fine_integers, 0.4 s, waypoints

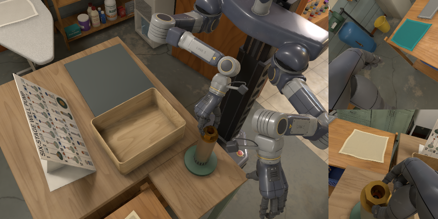R 451 173 252, 10 41 -91, 98 -21 1, 25, tips 13 19 124, 15 74 125, 6 44 63, -10 43 56, -22 42 51. L 556 437 331, -1 0 -100, -50 -87 0, 96, tips 15 12 123, 21 -106 124, 4 -106 125, -13 -107 122, -28 -104 102. Base. Camera 965 438 1126, -42 -41 -81, -74 67 5
45137,17307,25190,-22056,-17779,-4924,2534,1348,1882,12395,1458,7385,12519,639,4446,6312,-1043,4280,5581,-2204,4212,5072,55606,43739,33103,30341,-8073,-96,9600,1506,1198,12309,2108,-10568,12422,399,-10623,12529,-1253,-10688,12155,-2815,-10439,10221,0,0,0

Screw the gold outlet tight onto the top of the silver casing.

45196,17839,25149,-23229,-16356,-5177,1019,2365,4079,11976,1699,5300,12019,640,4449,6303,-1066,4310,5574,-2165,4212,5064,55600,43747,33093,30344,-8074,-100,9600,1506,1198,12309,2108,-10568,12423,399,-10622,12529,-1253,-10688,12155,-2814,-10439,10221,15,0,-5
